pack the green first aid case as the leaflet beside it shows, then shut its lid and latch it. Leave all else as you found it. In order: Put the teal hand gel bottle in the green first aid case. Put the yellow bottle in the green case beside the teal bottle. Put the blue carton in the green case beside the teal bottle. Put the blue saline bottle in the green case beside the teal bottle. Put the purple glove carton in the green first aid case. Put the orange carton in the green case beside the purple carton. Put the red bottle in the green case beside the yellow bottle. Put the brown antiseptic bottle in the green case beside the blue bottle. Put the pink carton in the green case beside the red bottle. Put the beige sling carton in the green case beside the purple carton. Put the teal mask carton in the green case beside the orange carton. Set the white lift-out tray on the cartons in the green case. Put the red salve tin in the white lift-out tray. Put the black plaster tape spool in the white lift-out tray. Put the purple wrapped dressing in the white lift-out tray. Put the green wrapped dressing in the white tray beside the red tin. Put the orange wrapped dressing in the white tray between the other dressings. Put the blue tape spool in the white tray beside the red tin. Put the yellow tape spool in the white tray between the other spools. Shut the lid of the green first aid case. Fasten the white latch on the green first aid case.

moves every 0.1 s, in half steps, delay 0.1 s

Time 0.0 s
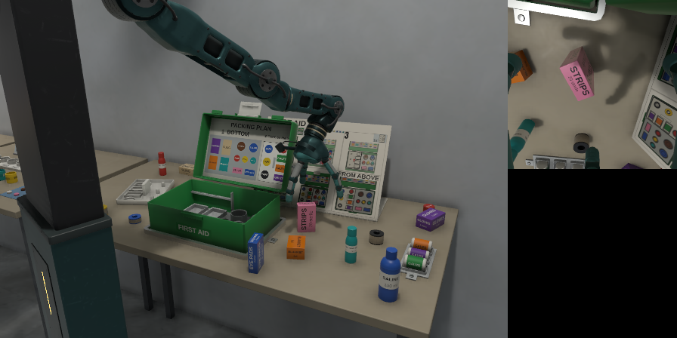C519 R538616538500600500577500564148t500416653i573542653m427542653e501533514

hold
E490505
E464519
E432536
E406549
E400553
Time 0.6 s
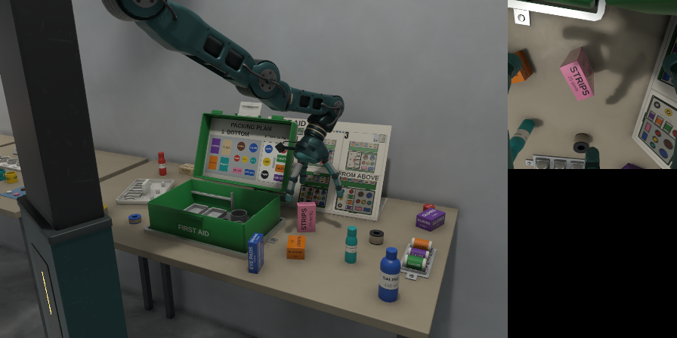C519 R538616538500600500577500564148t500416653i573542653m427542653e501533514

E415544
E447528
hold
hold
hold
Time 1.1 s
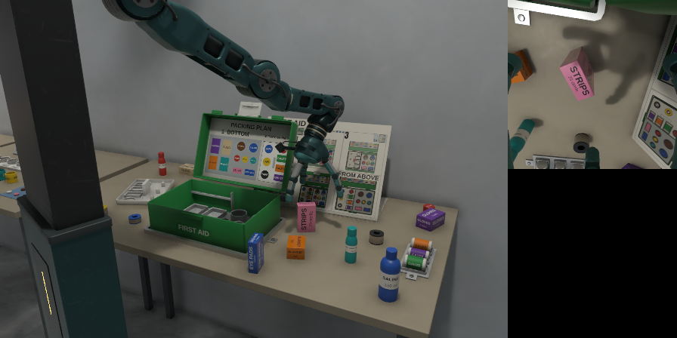C519 R538616538500600500577500564148t500416653i573542653m427542653e501533514

hold
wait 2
R506500494503490501500t500504500i497498500m503498500
R512498488503478501500t500509500i492495500m508495500
R519498477504466502500t500512500i490494500m510494500
R522496468503454505500t500510500i491495500m509495500
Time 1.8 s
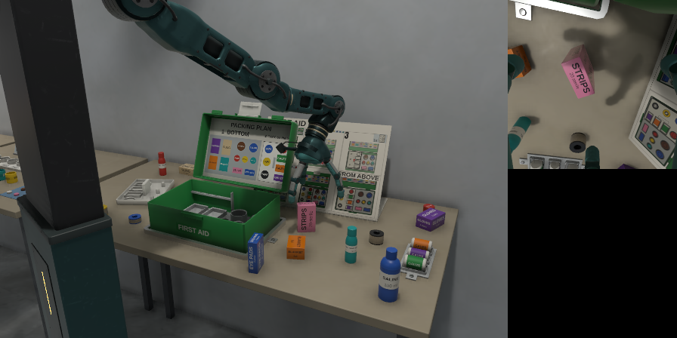C519 R539615536499600501570500571139t500422653i567539653m433539653e502534513

R528494454501444506500t500507500i491495500m509495500
R534488444500440507500t500505500i491495500m509495500
R537482430498440508500t500505500i491495500m509495500
R540476419497444507500t500506500i491495500m509495500
R540470408497452502500t500507500i491495500m509495500
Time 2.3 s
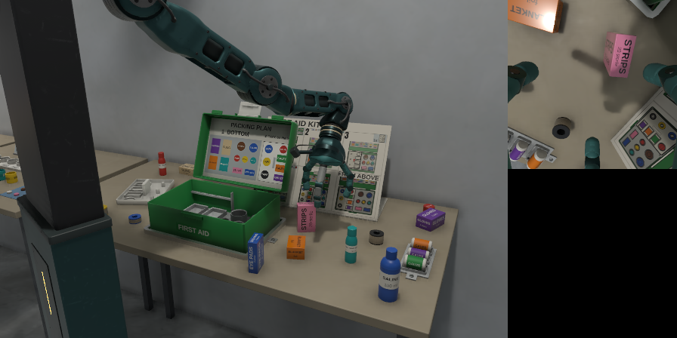C519 R548612522492600500527502596110t500434653i554531653m446531653e502538506

R536466398499460498500t500508500i490494500m510494500
R531468397501472494500t500508500i490494500m510494500
R525474403501482490500t500508500i490494500m510494500
R519488420503488489500t500508500i490494500m510494500
R515506439503492489500t500508500i489494500m511494500
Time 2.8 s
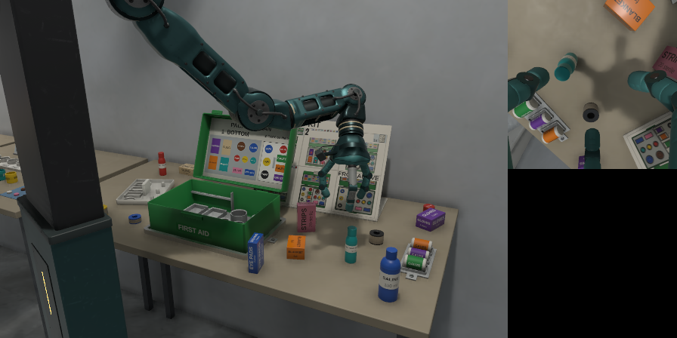C519 R556605497496600499500501600081t500445653i540523653m460523653e496550492

R508522467t500509500i489494500m511494500
R503528489t500512500i489494500m511494500
R502520499t500512500i495497500m505497500
Rt500513500i495497500m505497500
Rt500513500i496498500m504498500
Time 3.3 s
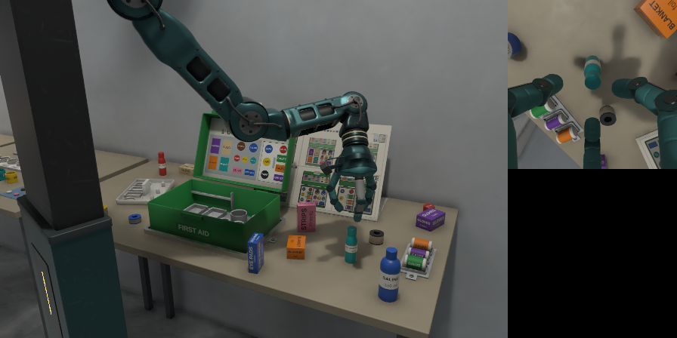C519 R558610490500600500498500600050t500461653i527515653m473515653e494552489

Rt500504499i493496498m507496498
Rt500513495i481489491m519489491
Rt500502499i498499499m502499499
Rt500511497i491495496m509495496
R498500501500498500500t500498502i510506504m490506504
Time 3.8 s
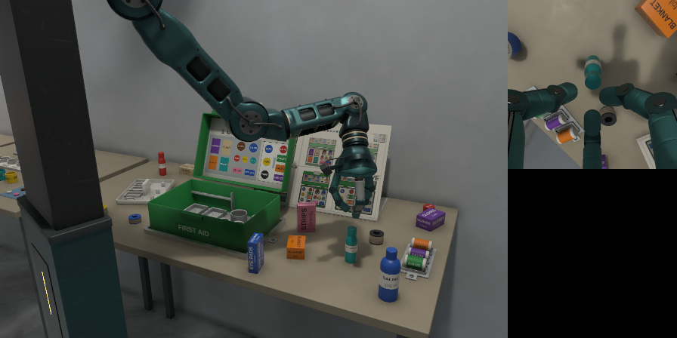C519 R558609490500600500498500600023t500475650i515509649m485509649e494552489

R498502501500488500500t500498502
R500504500500476500500
R499508498500464500500
R500510500500458500500
R498510501500456500500
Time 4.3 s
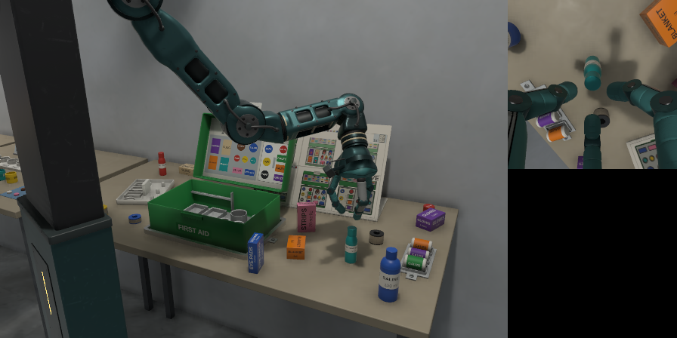C519 R558611490500600500479500598037t500473652i523513652m477513652e490555488

R500510500500456500500
R500510500500458500500
R500508500501460497500
R498508501501462497500
R499510498500462500500
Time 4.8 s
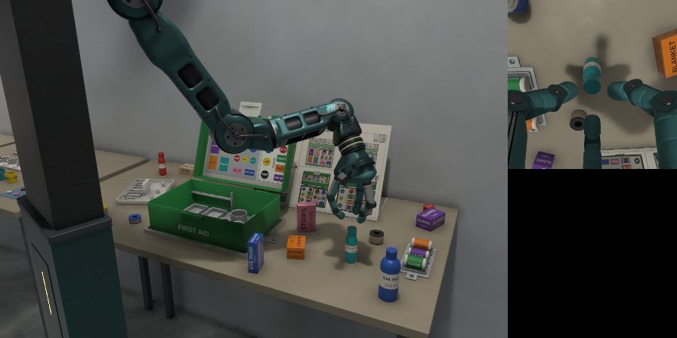C519 R558613491500600500444500583037t500473653i523513652m477513652e484559486

R500508500500464500500
R500508500500466500500
R500508500500466500500
R500508500500466500500
R498510501502468499500
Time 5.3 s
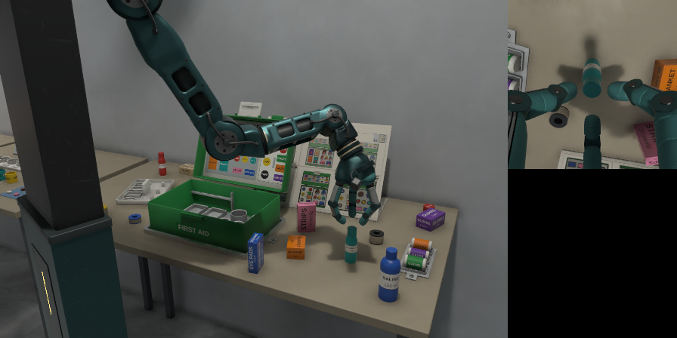C519 R558615491500600500420500561037t500473653i523513652m477513652e480562484

R500514500502474499500
R500524500500484500500
R500534500
R498534501
R500526500
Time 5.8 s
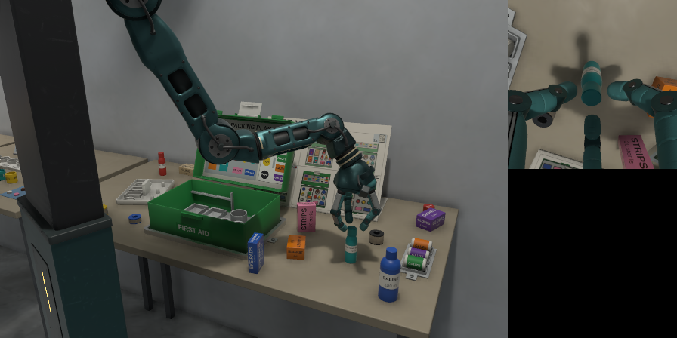C519 R558621491500600500412500547037t500473653i523513652m477513652e478563483

R500514500
R500504500
hold
hold
Rt500505500i497498500m503498500
hold
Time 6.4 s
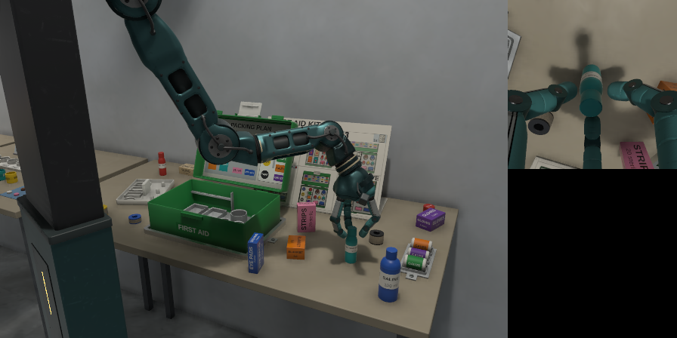C519 R558624491500600500412500547037t500473653i523513652m477513652e478563483

Rt500505500i496498500m504498500
Rt500505500i496498500m504498500
Rt500505500m504498500
Rt500505500i496498500m504498500
Rt500505500i496498500m504498500
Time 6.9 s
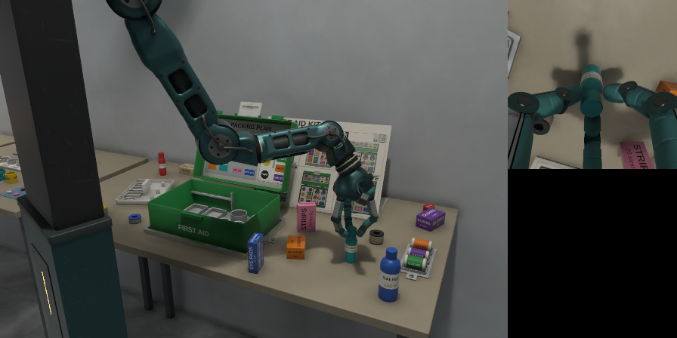C519 R558624491500600500412500547023t500482653i518510652m482510652e478563483

Rt500505500m504498500
Rt500500499i499499500m499500500
Rt500505497i494497497m506496497
Rt500510495i488493494m513493493
Rt500514493i484491491m517490490
